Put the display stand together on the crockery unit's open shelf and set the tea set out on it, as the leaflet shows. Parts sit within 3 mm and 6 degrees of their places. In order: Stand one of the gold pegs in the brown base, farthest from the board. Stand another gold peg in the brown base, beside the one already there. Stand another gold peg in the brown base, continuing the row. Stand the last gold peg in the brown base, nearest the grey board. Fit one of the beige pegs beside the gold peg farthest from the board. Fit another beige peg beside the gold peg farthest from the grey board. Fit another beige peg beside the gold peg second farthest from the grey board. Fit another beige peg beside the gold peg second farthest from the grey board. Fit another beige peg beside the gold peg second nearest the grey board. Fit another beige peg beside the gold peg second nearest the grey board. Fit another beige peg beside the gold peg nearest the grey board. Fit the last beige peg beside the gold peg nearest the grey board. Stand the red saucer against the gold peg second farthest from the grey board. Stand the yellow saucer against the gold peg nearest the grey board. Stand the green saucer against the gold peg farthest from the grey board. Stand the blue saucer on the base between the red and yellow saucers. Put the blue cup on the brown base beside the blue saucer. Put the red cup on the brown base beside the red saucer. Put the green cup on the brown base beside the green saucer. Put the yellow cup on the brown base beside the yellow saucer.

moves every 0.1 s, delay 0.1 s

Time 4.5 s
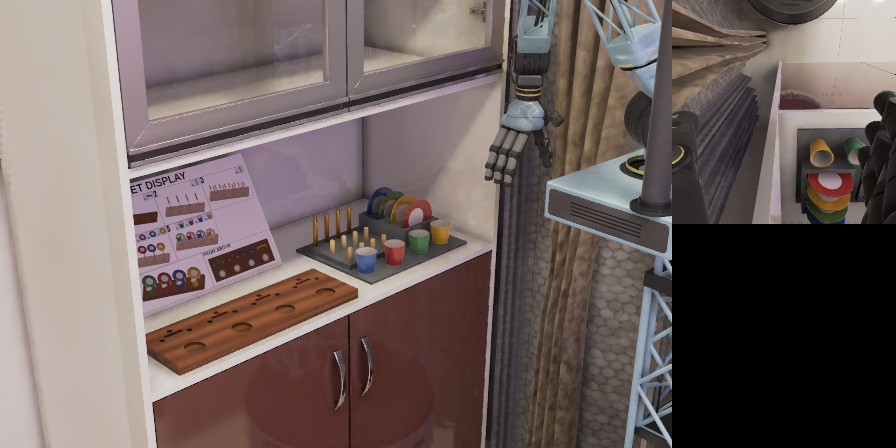C522 R611686792500600501423500437152t500408676i530590678m500590678r470590678e611525721

hold
Ri500503499r500503499
Ri500513494r500513494
Ri500520490r500520490
Ri500528483r500528483
Ri500522485r500522485
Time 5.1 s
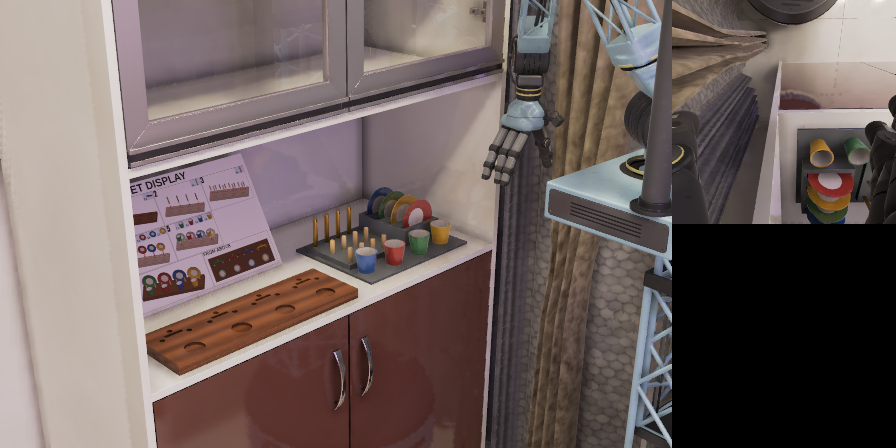C522 R611686792500600501423500437152t500408676i530610669m500590678r470610669e611525721

Ri500512491r500512491
Ri500506494r500506494
hold
hold
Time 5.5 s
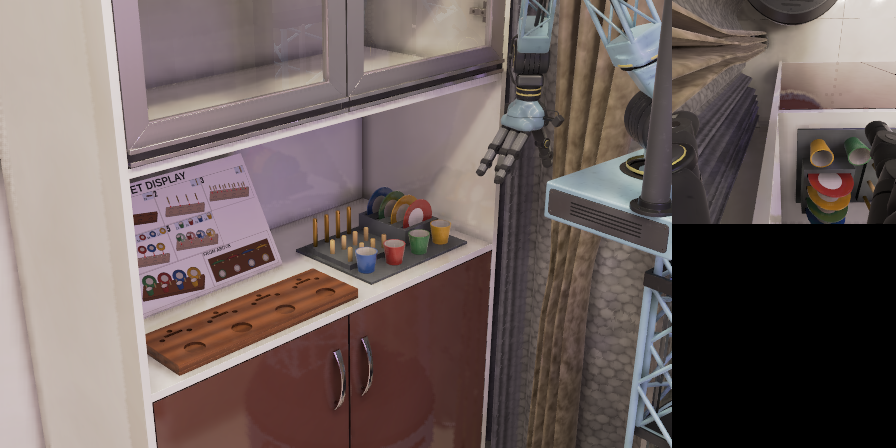C522 R611686792500600501423500437152t500407676i530620661m500590678r470620661e611525721

R495501497500499501500t500504500m500497500
R487503491499498503500t500507500m500493500
R477505485498496506500t500510500m500490500
R470506482498495508500t500511500m500490500
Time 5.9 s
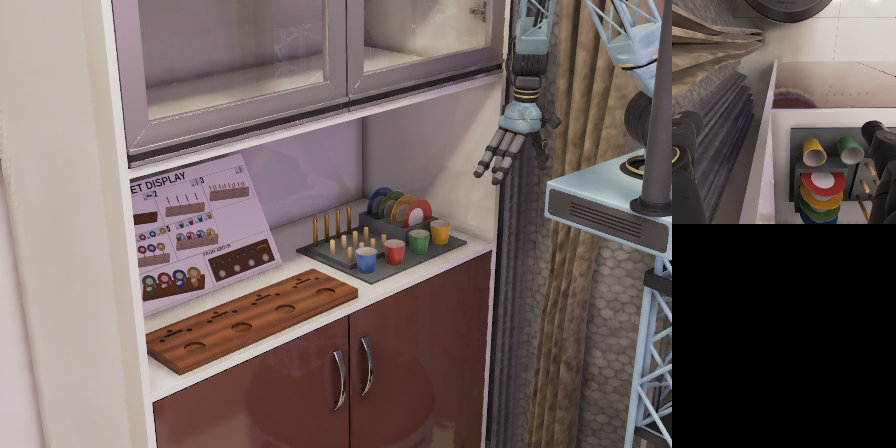C522 R606687788496600499425496434145t500414676i530619662m500583679r470619662e612524722

R464507478498494510500t500510499m500490499
R458509474497494512500t500508499m500490499
R454510473498493513500t500506499m500489499
R453510474499493513500t500506500m500489500
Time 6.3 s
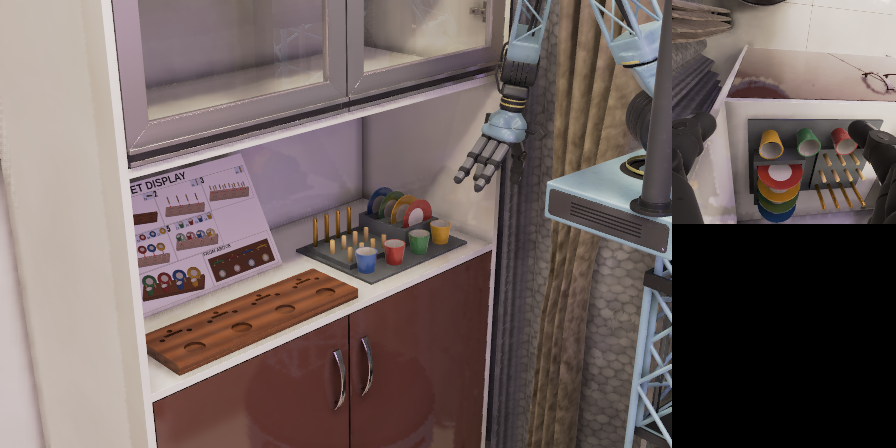C522 R588691778481598496432484428121t500425676i530619662m500570678r470619662e614523725

R453509475500493513500t500507500m500489500
R452509475500493513500t500508500m500489500
R452509477501493513500t500508500m500489500
R453510479503494513500t500509500m500489500e478511498
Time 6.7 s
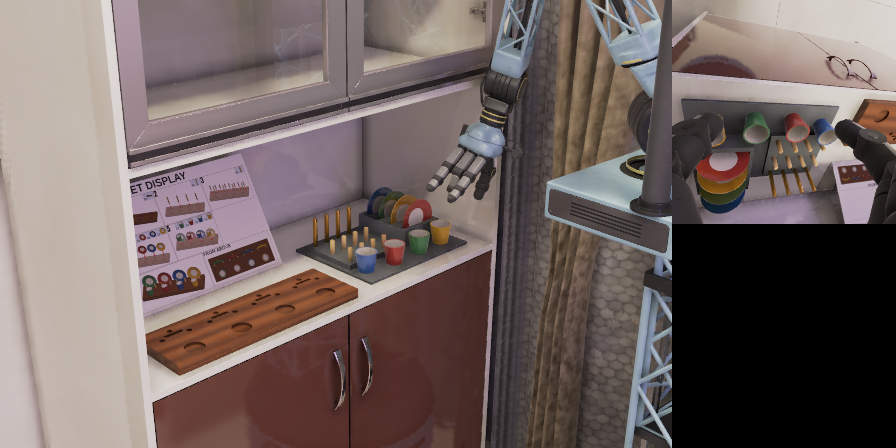C522 R568695768466594494443474422101t500432676i530619662m500556678r470619662e610526727

R452510480504494513500t500509500m500488500e472514491
R452510481505494513500t500509500m500488500e468517485
R450510484507495513500t500509500m500488500e465520478
R449510486509496513500t500509500m500488500e463524470
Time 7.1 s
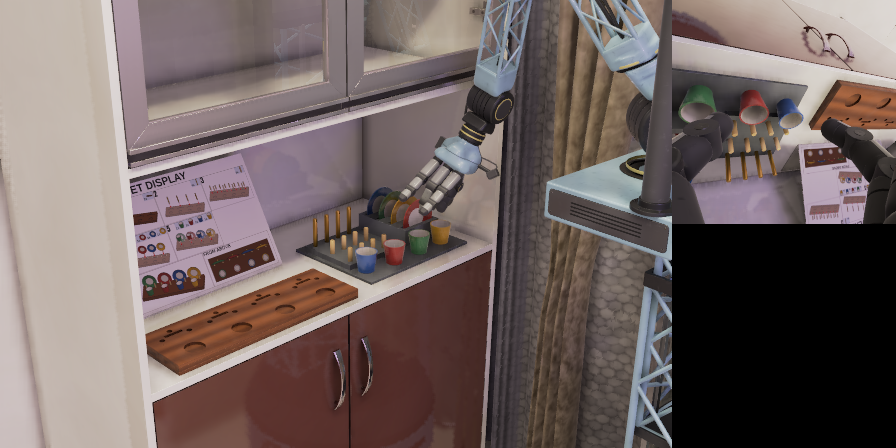C522 R544700760449586498456472415074t500443676i530619662m500541678r470619662e597532721

R448510488511496512500t500509500m500488500e461528463
R447510492513497512500t500509500m500488500e461532455
R449510498516498511500t500510500m500489500e462536448
R452510504518500509500t500511500m500489500e466540443
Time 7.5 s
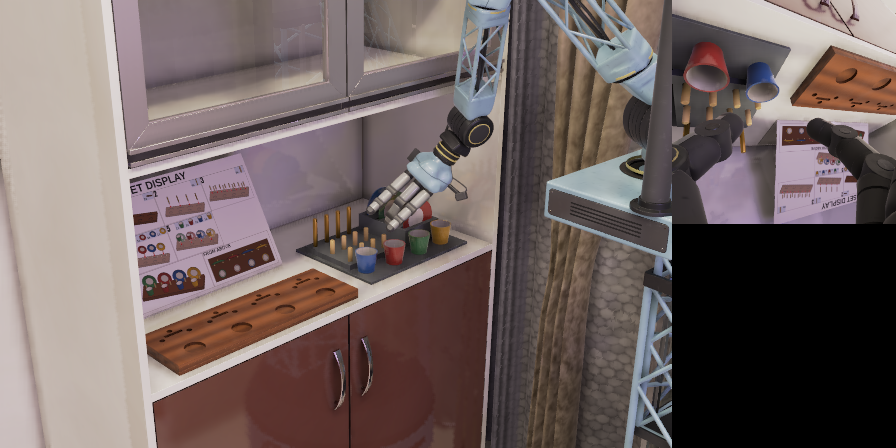C522 R523705758438577511463483409050t500453676i530619662m500527678r470619662e582545705

R458508509518502507500t500512500m500496500e470542440
R464507515519503506500t500512500m500495500e474545440
R470505519520504505500t500512500e478548440
R475504522519506503500t500512500e482551440
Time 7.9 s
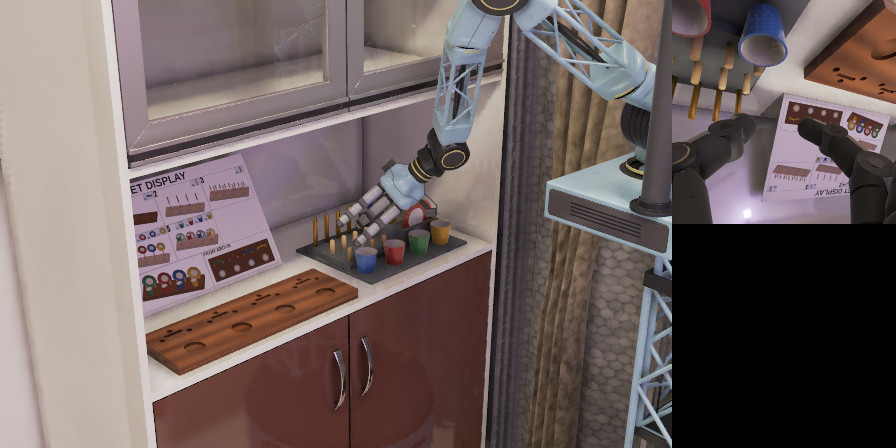C522 R510707763434569530460502408034t500465676i530619662m500522678r470619662e571562683

R479502525519507503500t500512500e485555442
R483502527519507502500t500504499i500505496m500492498r500505496e487558446
R486501530519508502500t500501500i500506495m500499500r500506495e489556457
R488500531519508502500t500503500e489552469
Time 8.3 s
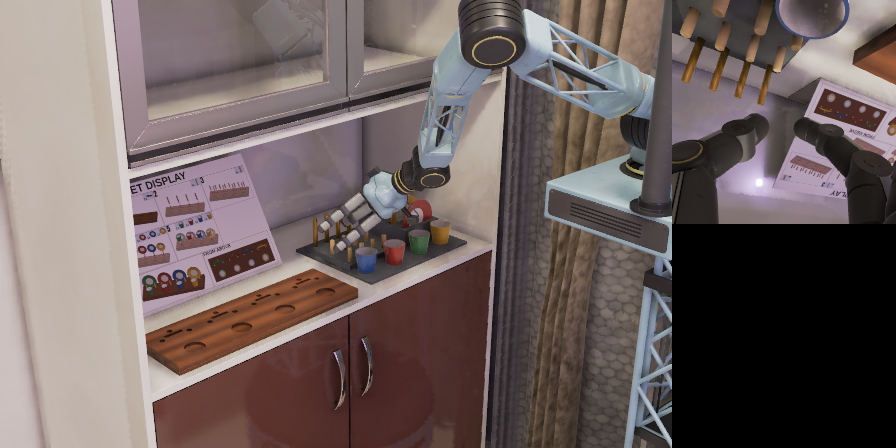C522 R502708775437557552451524416020t500473676i530621660m500517677r470621660e565583664

R492501532518508501500t500505499i500503497m500497499r500503497e490554472
R495500532517508501500t500512496i500497502m500485494r500497502e491555475
R497499528515508501500t500502500i500501499m500502501r500501499e494552478
R498499523513506501500e496547481
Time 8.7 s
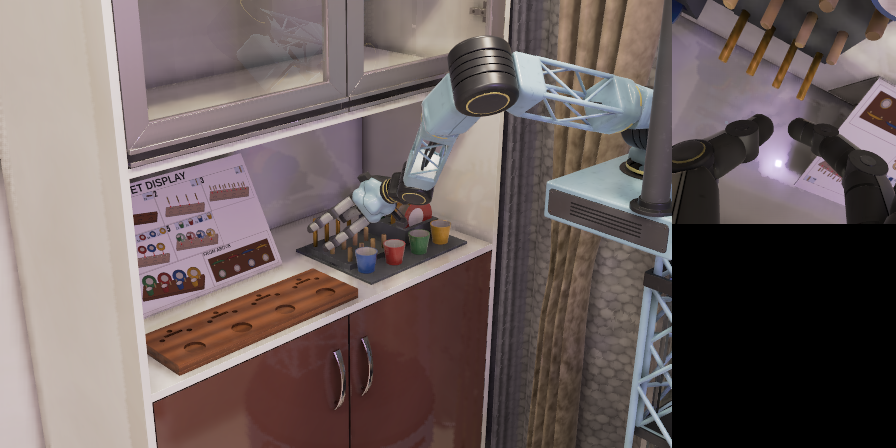C522 R500708788443543570443541429006t500481674i530622659m500510675r470622659e561602655

R499499516509504500500e499540483
R499499508505502500500e501524487
Re501510494
Rm500501500
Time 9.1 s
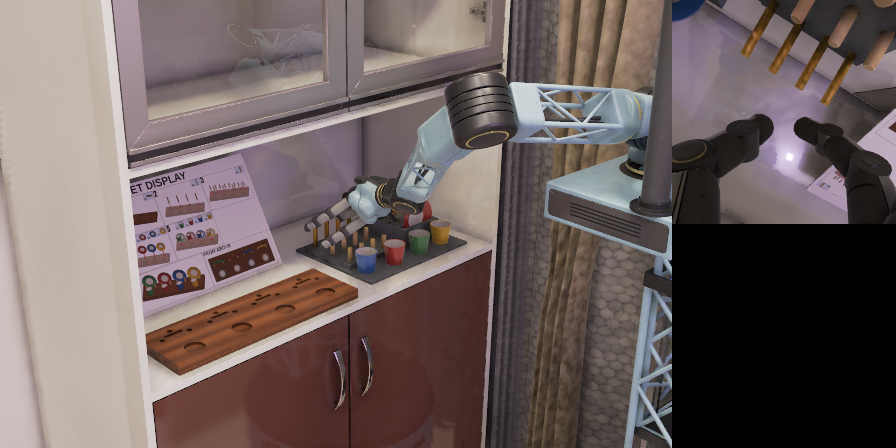C522 R499708792446537576440546435019t500478676i530625657m500520678r470625657e561613651

hold
hold
hold
R501499501
hold
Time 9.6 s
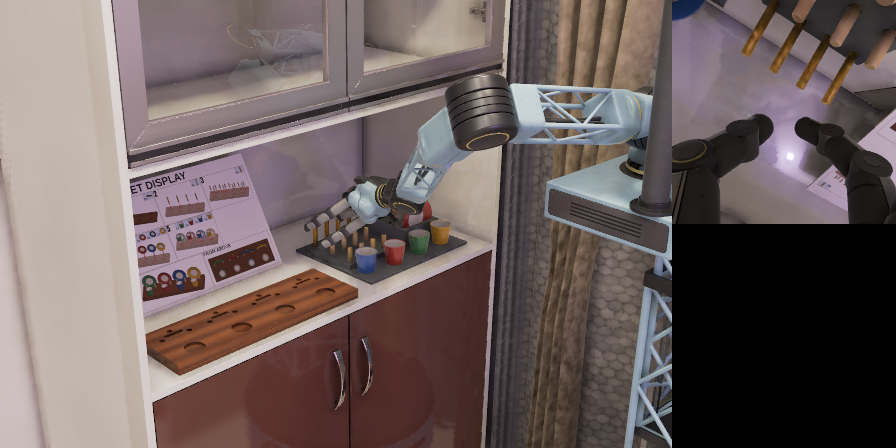C522 R499708792446537576440547435019t500478676i530625657m500520678r470625656e561613651

Re501500500
Re502501500
Re503501500
Re503500500
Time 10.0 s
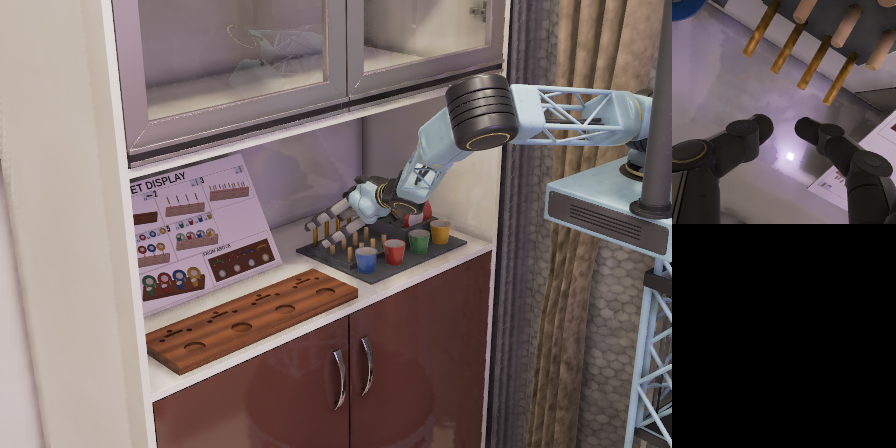C522 R499708793446537576440547435019t500478676i530625657m500520678r470625656e562613651

Re503500500
Re504501500
R500499500e504501500
Re505501500
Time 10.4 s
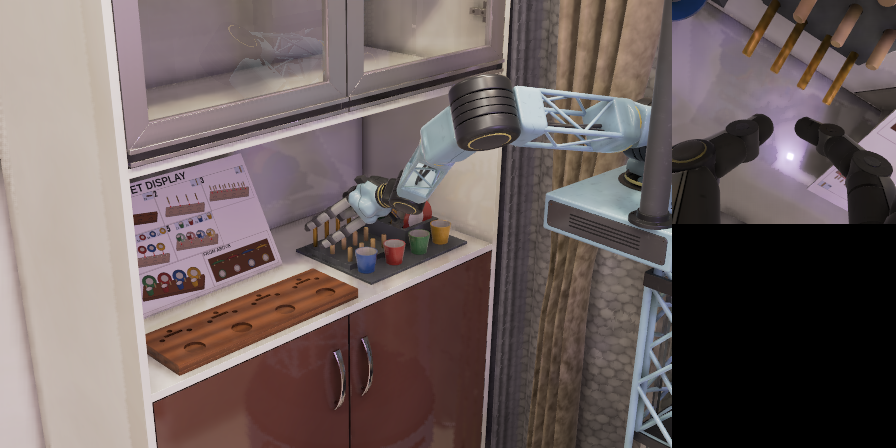C522 R499708792446537576440546435019t500478676i530625657m500520678r470625656e563613651

Re506501500
Re507503500
Re507502500
Re507502500
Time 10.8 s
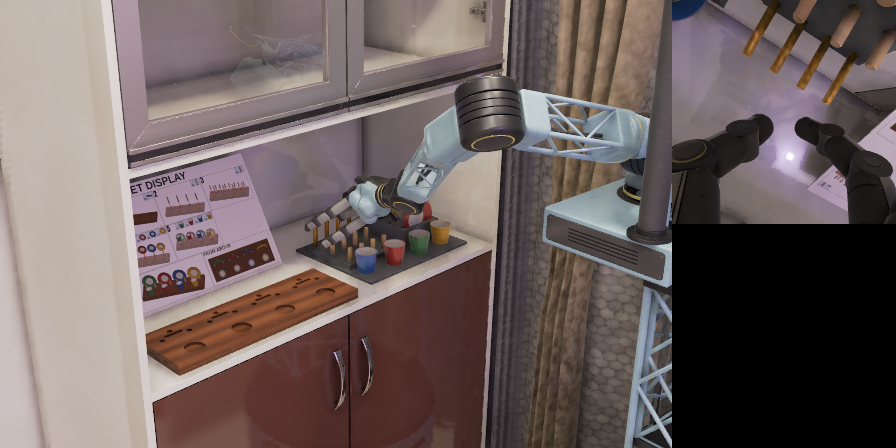C522 R499708792446537576440547435019t500478676i530625657m500520678r470625656e566614651

Re507503500
Re508504500
Re508504500
Re508504500
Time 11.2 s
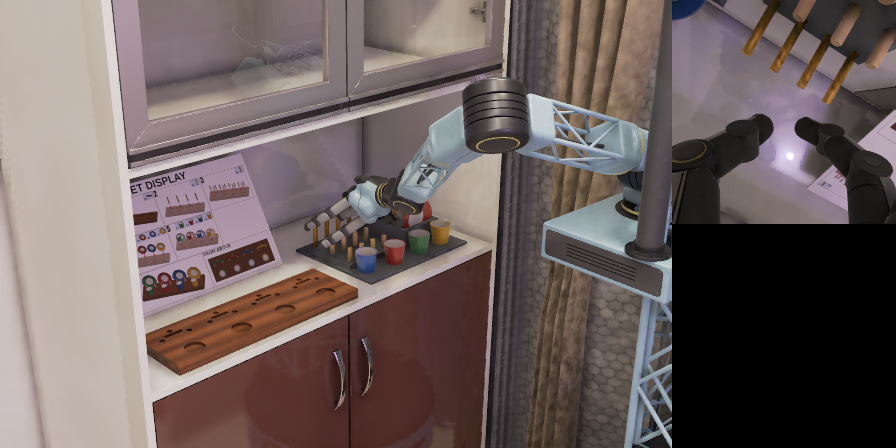C522 R499708792446537576440547435019t500478676i530625657m500520678r470625656e569615651

Re508504500
Re509504500
Re509505500
Re509505500
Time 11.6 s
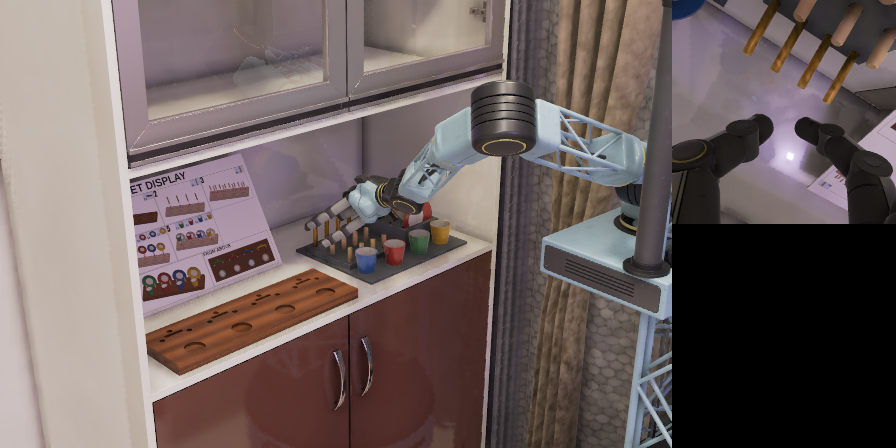C522 R500708792446537576440546435019t500478676i530625657m500520678r470625656e573617651

Re509505500
Re509505500
R500500500e509506500
Re509506500
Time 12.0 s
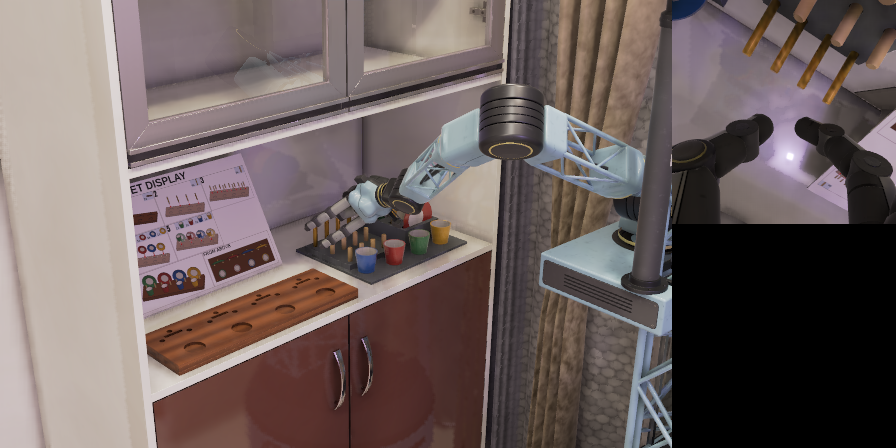C522 R500708792446537576440547435019t500478676i530625657m500520678r470625656e576619652

Re509506500
Re509506501
Re508506501
hold
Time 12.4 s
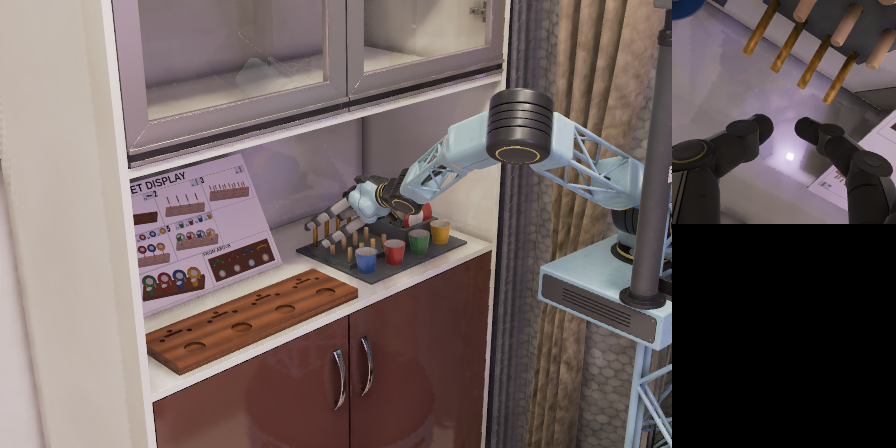C522 R500708793446537576440547435019t500478676i530625657m500520678r470625657e580621652

R500500500e503504500
R500501500e502503500
Re502503500
hold
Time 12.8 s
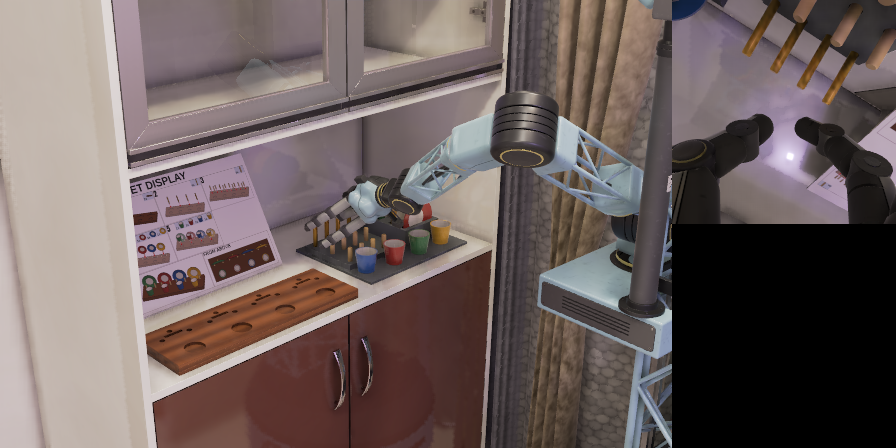C522 R499708792446537576440546435019t500478676i530625657m500520678r470625656e582622652

hold
hold
R499501501498504502500
R497502501497508503500
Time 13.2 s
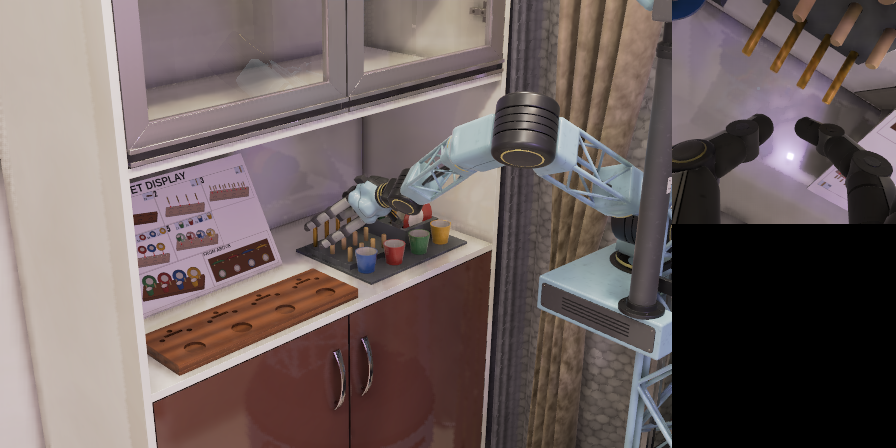C522 R500708792446537576440546435019t500478676i530625657m500520678r470625656e581623651

R495502501496509503500
R496502502496510503500
R496502503495512504500
R494504502494515505500
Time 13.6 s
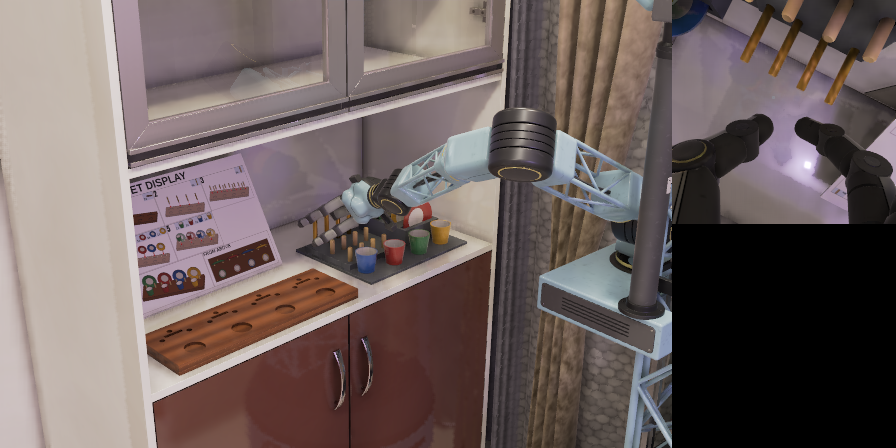C522 R498709794457539581427538443019t500478676i530625657m500520678r470625657e579632646

R493504502493516506500
R493504503493516506500
R494503503493516505500
R494503503493515505500
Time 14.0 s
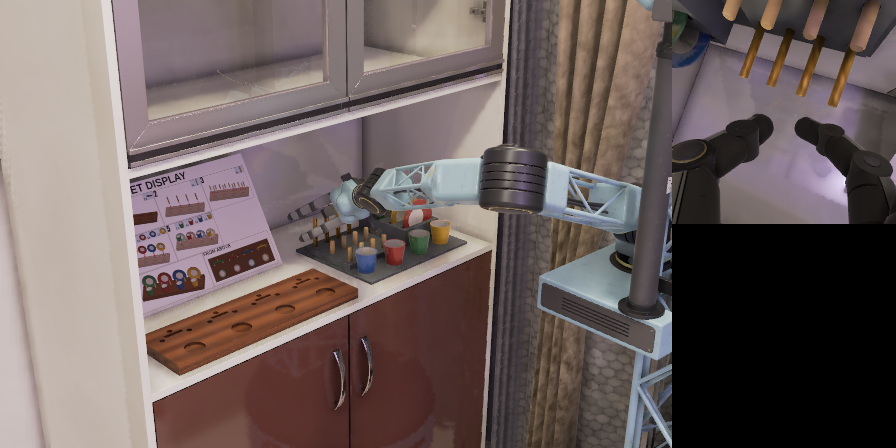C522 R495710794471544585414527456019t500478676i530625657m500521678r470625657e573648641

R493503503493515506500e486533501
R493503503493516506500
R493504503493516505500
R494503503493515505500
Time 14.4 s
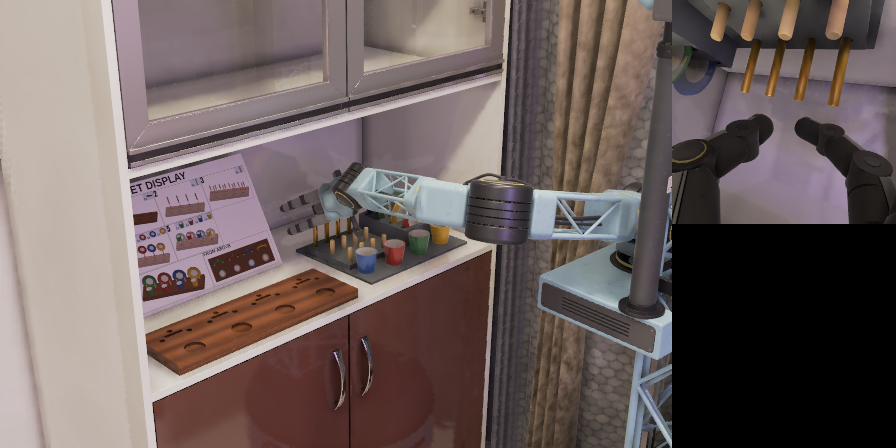C522 R493712795487551585404516475019t500478676i530625657m500521678r470625657e567661643

R494502504493515506500
R494503504493515506500
R494503504493516505500
R494503504493516505500
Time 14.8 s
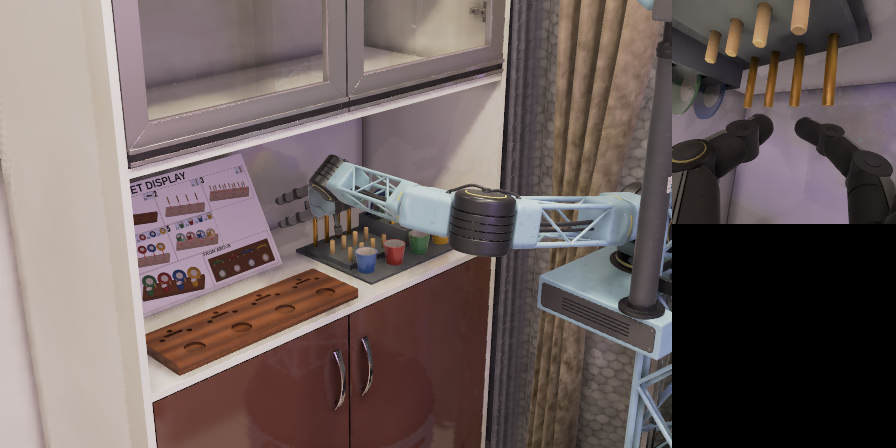C522 R491713796501559581400506496019t500478676i530625657m500521678r470625657e561666651

R493503504493515506500e485505525
R494502504493515506500e486502526
R494502504492515506500e486501528
R494503504492515506500e487499529
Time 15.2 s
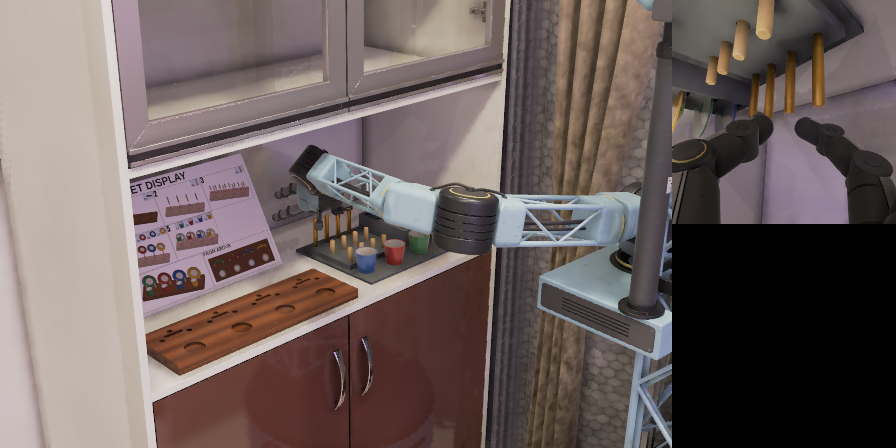C522 R488714797514567573402499519019t500478676i530625657m500521678r470625657e555668662

R495503504493514505500e489496528
R495502503494512504500
R496501503495509504500
R498502502497506503500
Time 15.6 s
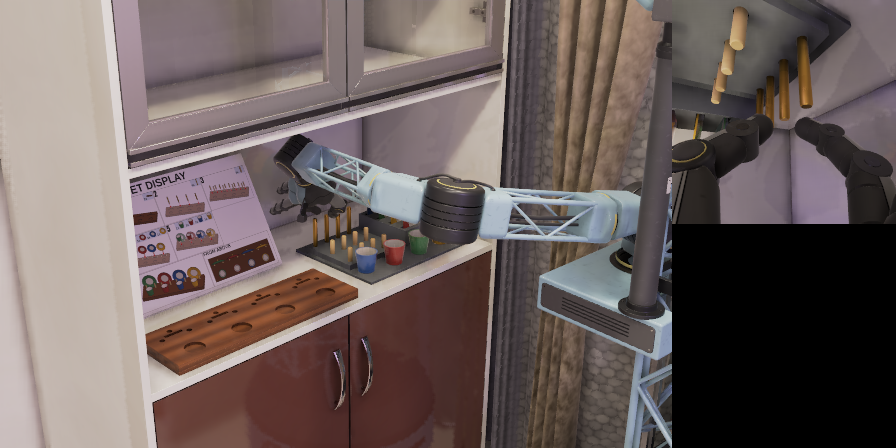C522 R486716799522575563408495538019t500478676i530625657m500521678r470625657e551666672

hold
R500500500499501500500
hold
hold
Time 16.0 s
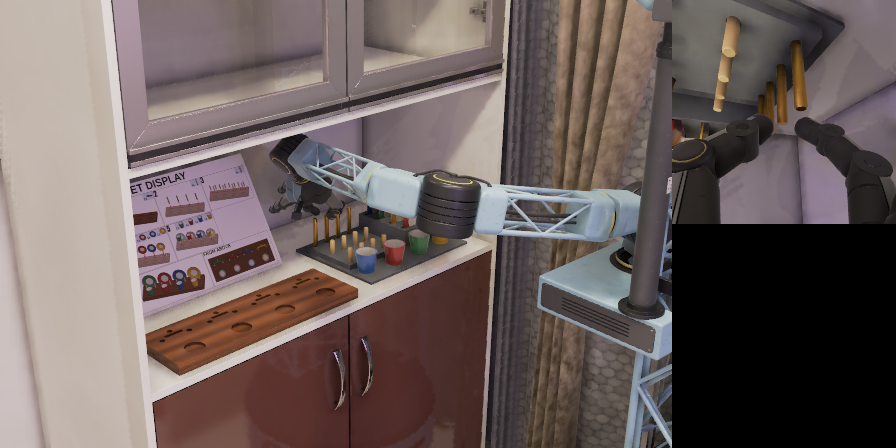C522 R486716799523576560409494542019t500478676i530625657m500521678r470625657e550666674

hold
Re498511499
R501500501e496521499
Re496524499
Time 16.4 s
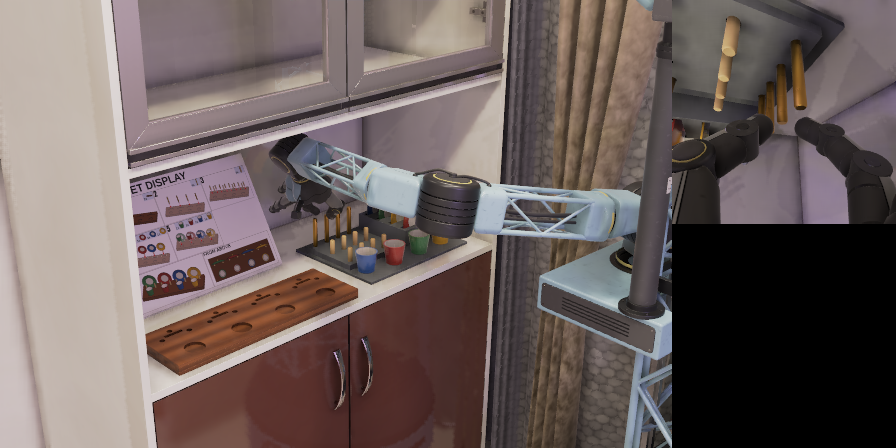C522 R486716799523576560409494542019t500478676i530625657m500521678r470625657e550670674

Re497524499
Re497526500
R500500501e496526503
Re497525503
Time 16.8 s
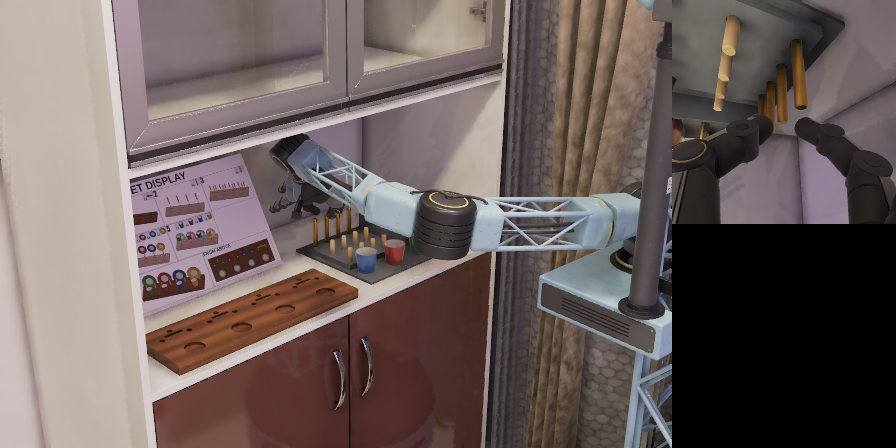C522 R486716799523576560409494542019t500478676i530625657m500521678r470625657e548680674

Re498525503
Re498523504
hold
hold
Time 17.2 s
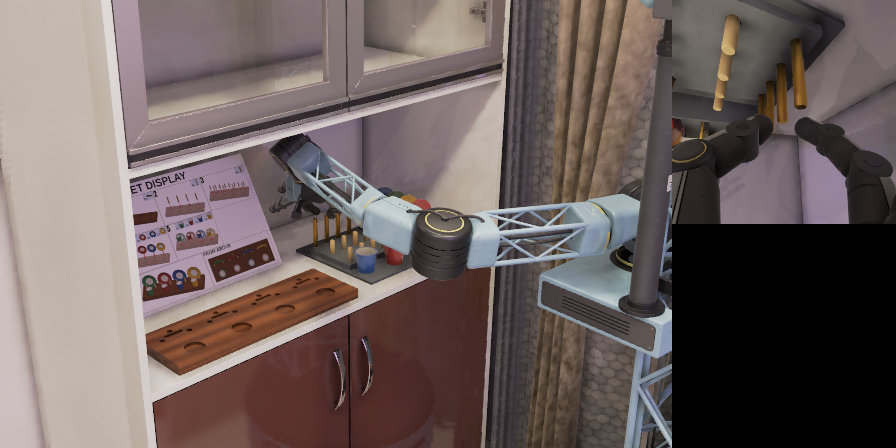C522 R485716799523576560409494542019t500478676i530625657m500521678r470625657e547689675

hold
hold
hold
hold
R502504503
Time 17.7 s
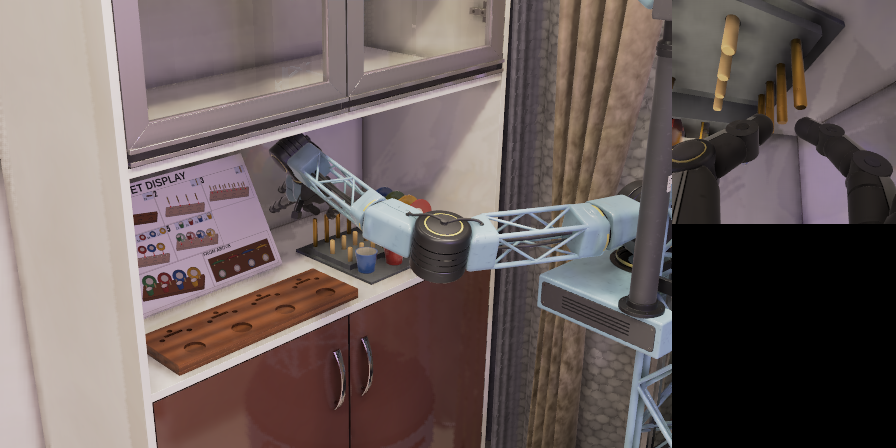C522 R486716799523576560409494542019t500478676i530625657m500521678r470625657e547689675

R504509506
R504511508
R504510508e500510502
R503508506e499509503
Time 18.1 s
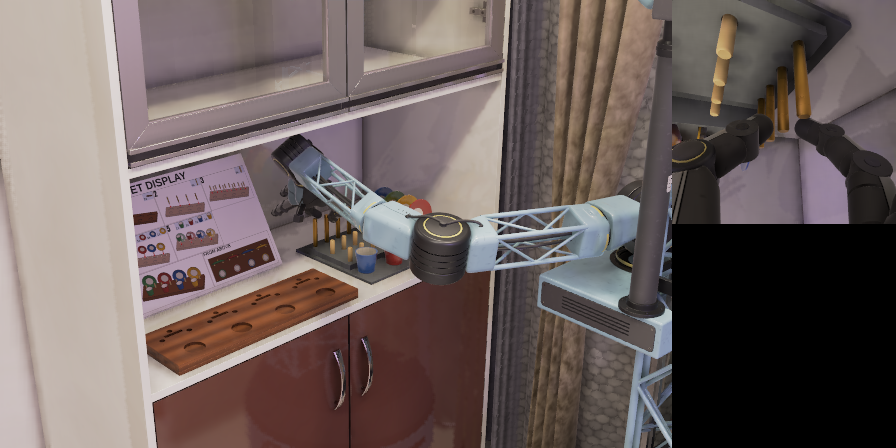C522 R487720802523576560409494542019t500478676i530625657m500521678r470625657e547691676

R502506505e499505500
hold
hold
hold
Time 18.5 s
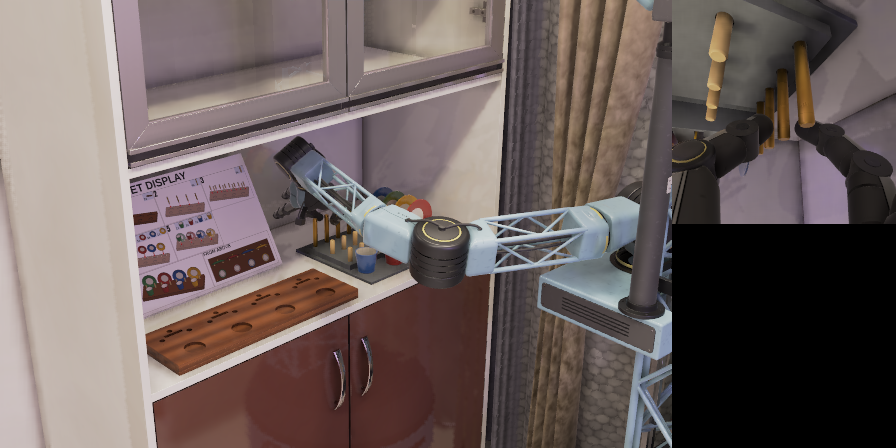C522 R487722803523576560409494542019t500478676i530625657m500521678r470625657e547692677

Rt500503500m500496500
Rt500505500m500495500
Rm500495500
Rt500505500m500494500
Rt500505500m500494500
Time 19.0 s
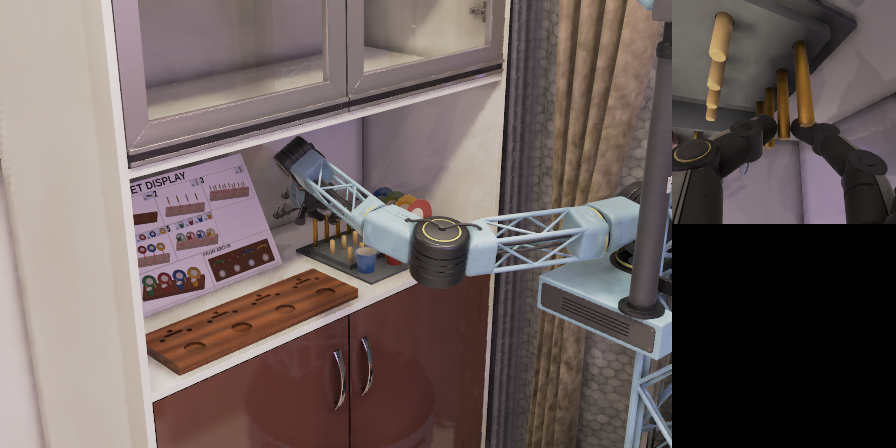C522 R487722803523576560409494542010t500482676i530625657m500516678r470625657e547692677

Rt500501500m500498499
Rt500507497i500497503m500487494r500497503
Rt500515493i500493506m500476487r500493506
Rt500521490i500493506m500468483r500493506
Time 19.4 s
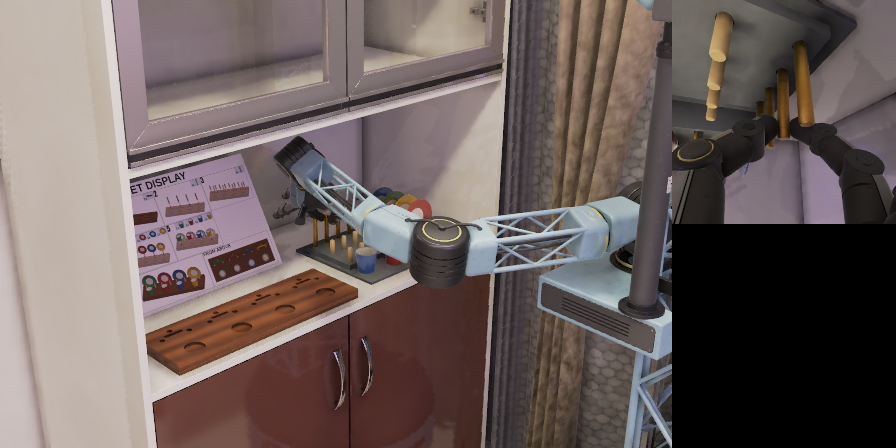C522 R487722803523576560409494542006t500484676i530623659m500513678r470623659e547692677

Ri500492506r500492506
Ri500492506r500492506
Ri500492506r500492506
Ri500492505r500492505
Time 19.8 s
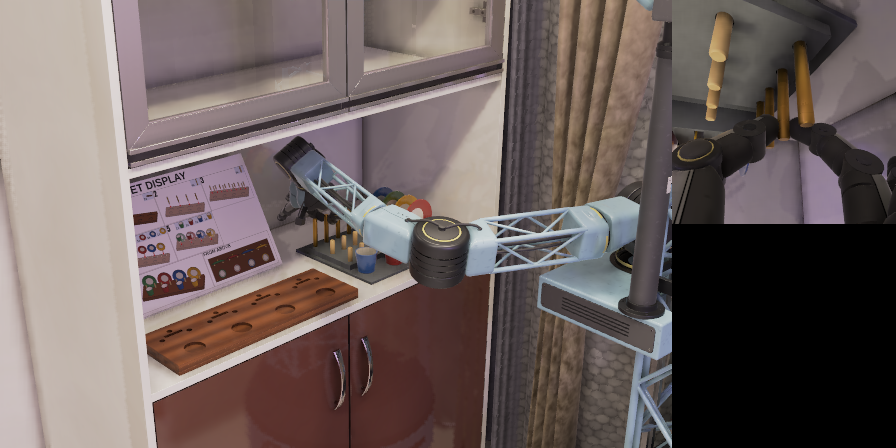C522 R487722803523576560409494542005t500484675i530613666m500513677r470613666e547692677

Ri500492505r500492505
Ri500492505r500492505
R500496500i500492505r500492505
R500490500i500493504r500493504
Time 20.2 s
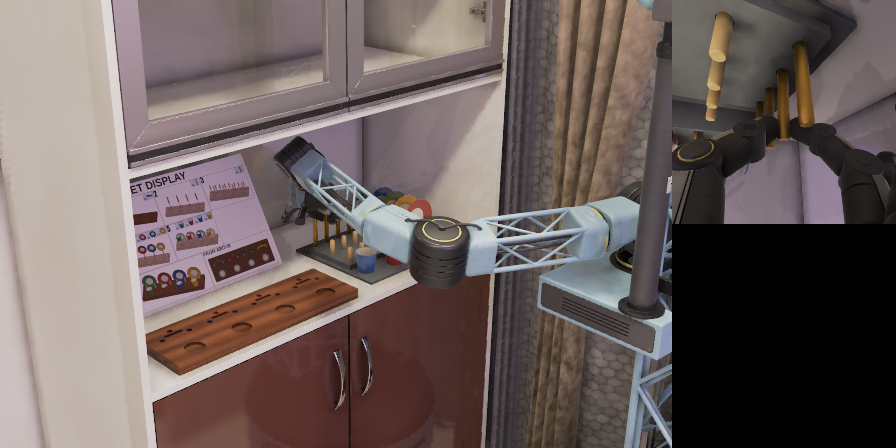C522 R487721803523576560409494542005t500484675i530603672m500513677r470603672e547692677

R500484499
R500481498
R499480490501497501500t500520490i500498501r500498501e503493490
R497480478501493500500e508493477
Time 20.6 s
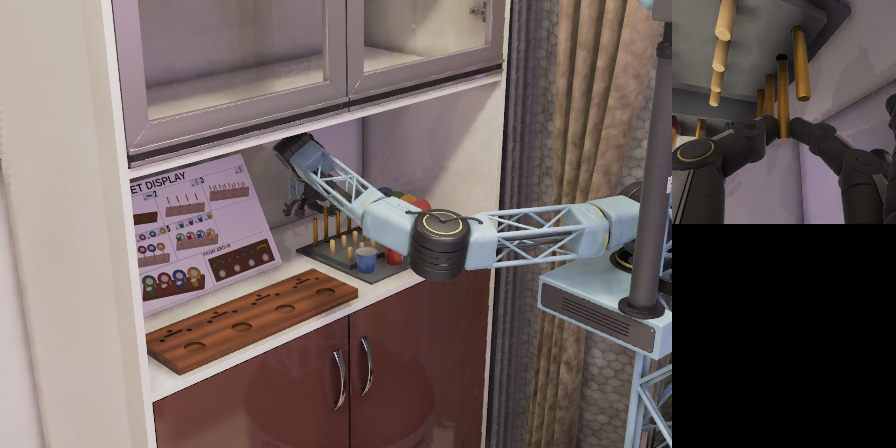C522 R487714801522576561409494540005t500484675i530599675m500513677r470599675e547688675

R492481465500490500500e511492470
R487484459500488500500e513491467
R482490457500487500500e515495466
R477494456500487500500e515496469
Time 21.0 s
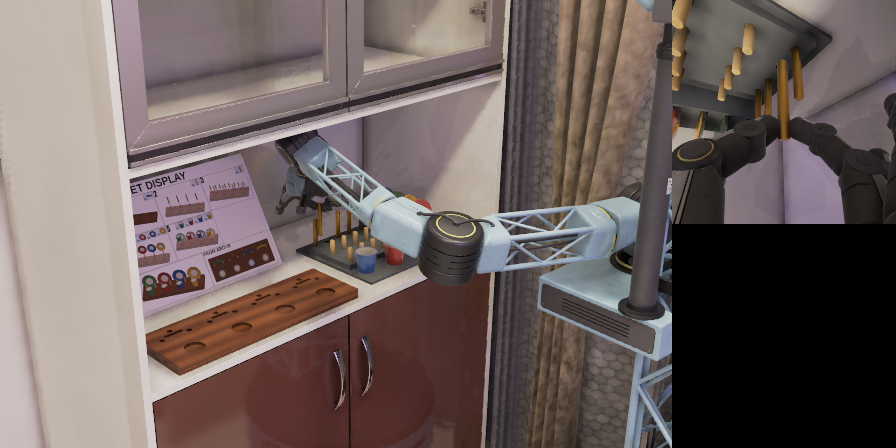C522 R482708785511576564403494524005t500484675i530598675m500513677r470598675e553685662

R473499458500487500500e512498476
R468503458500487499500e510499482
R464504458500486499500e508500485
R463504459500487500500e508500487
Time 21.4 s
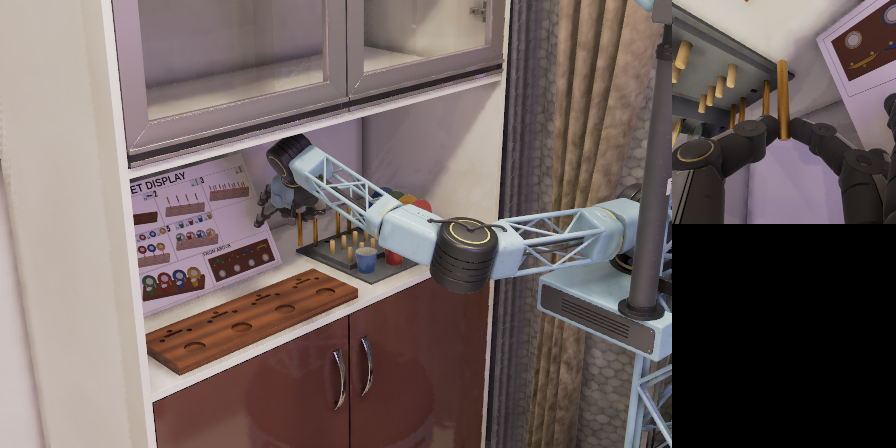C522 R468708767499576565400495505005t500485675i530598675m500513677r470598675e557684653

R463504460500487501500e507500489
R463506459500487500500e505501492
R463502459500488500500e503497495
R465501458500488501500e504497494
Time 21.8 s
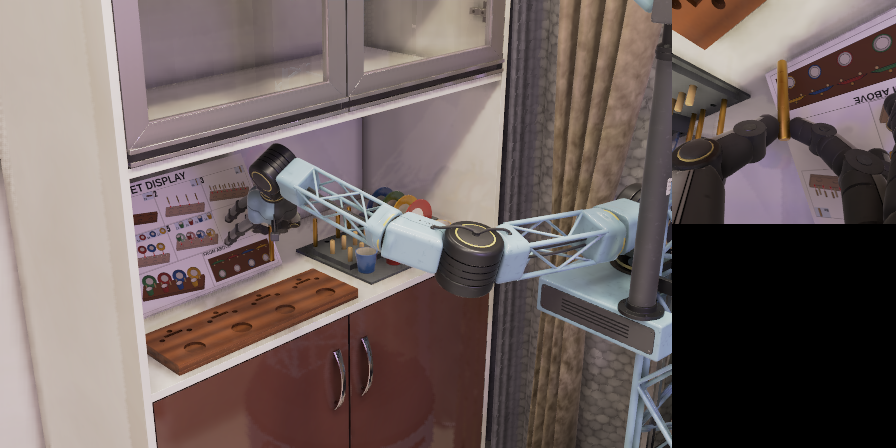C522 R452710750488576564401495487005t500485675i530598675m500513677r470598675e559684650

R465502457500488501500e504499495
R466500455500488501500e503497496
R468496456500488501500e501495498
R469495455500487501500e500495499
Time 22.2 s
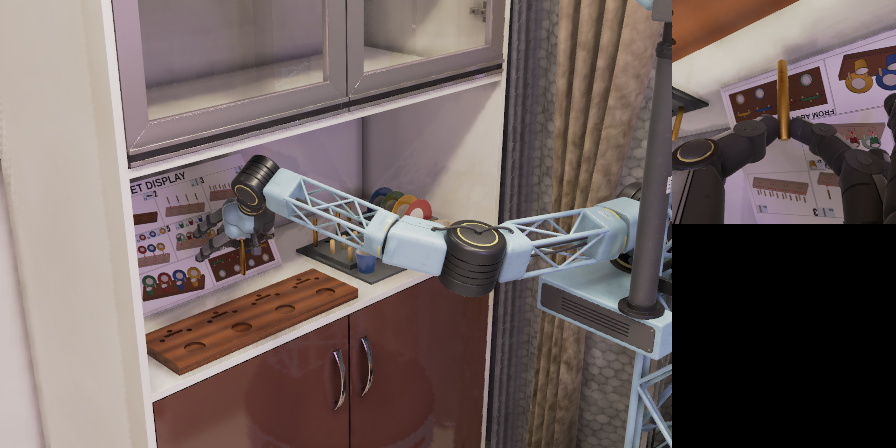C522 R437710731477575562405495470005t500485675i530598675m500513677r470598675e560683649

R469496454500487501500e501494499
R470496454499487500500e499492503
R470497454499487500500e497492506
R469499455499487500500e497493509
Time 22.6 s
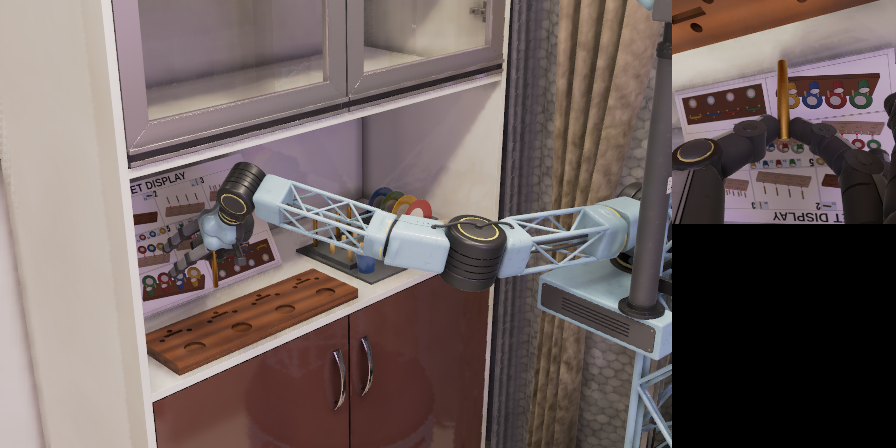C522 R422708709465575556413495451005t500485675i530598675m500513677r470598675e559680651

R469500455499486501500e495495510
R469501456499486501500
R471505458499486500500
R474510463499487500500
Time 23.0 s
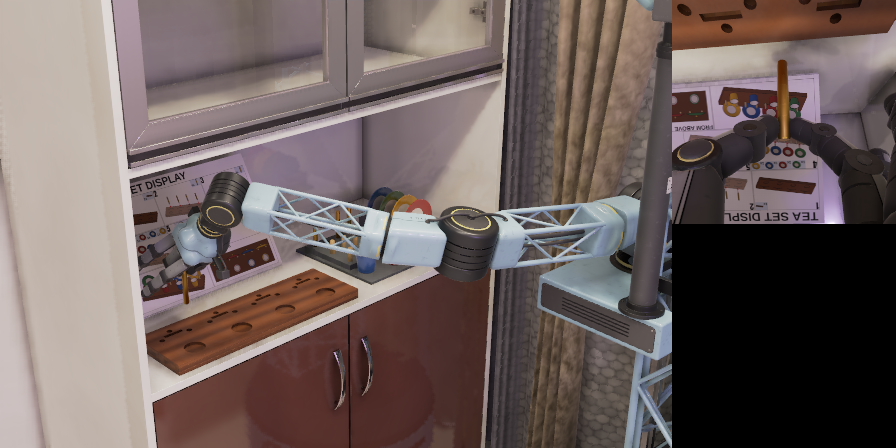C522 R411709692456575549422495437005t500485675i530598675m500513677r470598675e555678658

R479513472498490500500
R487514484498494500500
R493512493499497500500
hold
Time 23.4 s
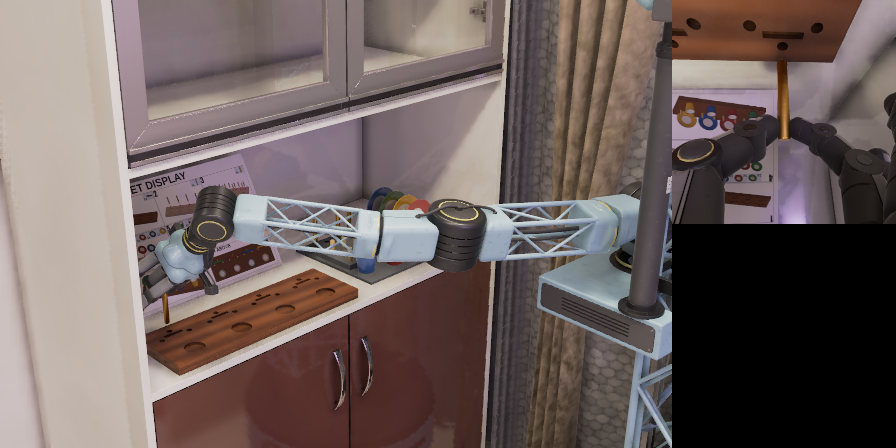C522 R405715684452576544429495430005t500485675i530598675m500513677r470598675e552678665

R499501500499499501500
hold
hold
hold
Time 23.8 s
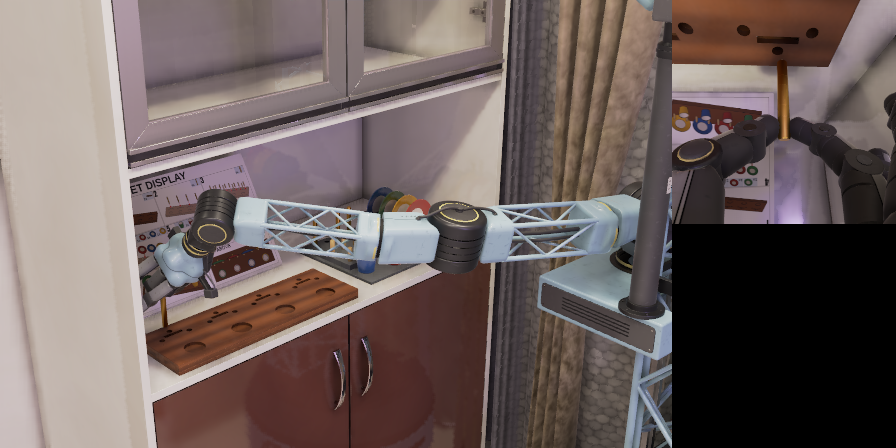C522 R404716683451576542429494430005t500485675i530598675m500513677r470598675e552679664

hold
R501499501
hold
R501499501
hold
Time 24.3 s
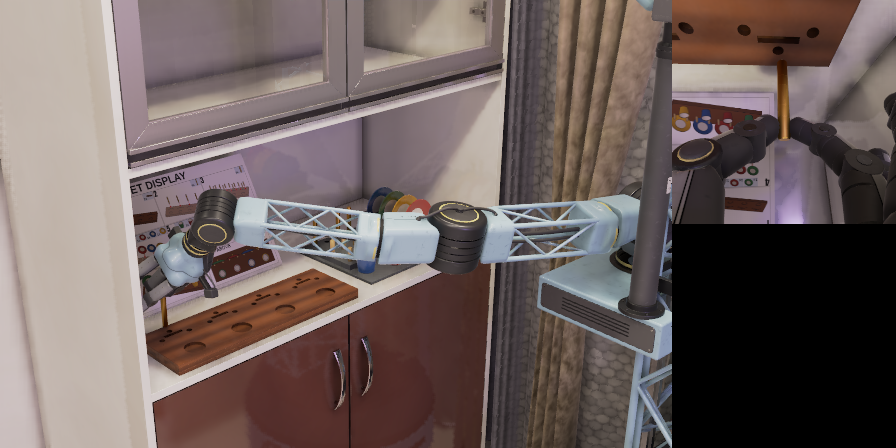C522 R404715684451576542429494430005t500485675i530598675m500513677r470598675e553679663

hold
hold
R503500499501500501500
R505500499502500502500
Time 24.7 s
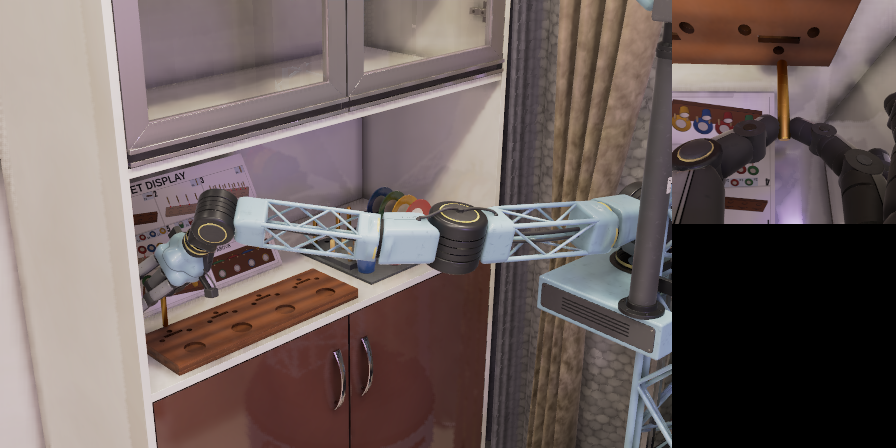C522 R405715684451576543429494430005t500485675i530598675m500513677r470598675e553679662

R507500497502500502500
R506500499502500502500e507509482
R504499500
hold
